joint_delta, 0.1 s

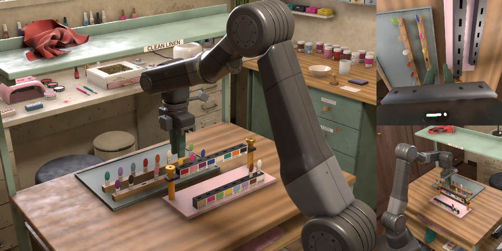R joints -26 36 75 0 70 99, 568 169 120, 0 -1 -100, -96 -28 0, 19. Torso joints 406. Base. Camera -573 523 706, 87 -29 -39, -33 -94 -3

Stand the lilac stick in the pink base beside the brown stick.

R463549429502520535500 B500500500
